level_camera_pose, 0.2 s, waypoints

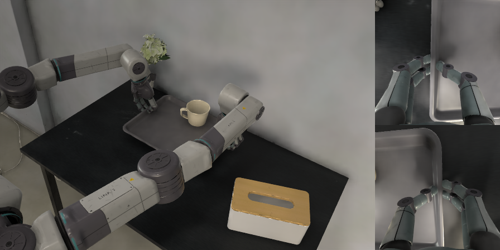R 193 863 934, 7 98 20, 82 6 -57, 5, tips 0 -8 144, 12 16 146, -12 13 146. L -104 862 1100, 18 97 15, 81 -7 -58, 2, tips 0 5 142, 12 -16 147, -12 -12 146. Camera 908, 4 64 76, 100 -6 0
R548716484507598520582506443005t500500500i500500500m500500500 L474716525518597515581493442002t500500500i500500500m500500500

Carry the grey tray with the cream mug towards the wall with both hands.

R550720485507598520582505443000t500520489i500481492m500482492 L475720525517597516582495443000t500491497i500526485m500518491
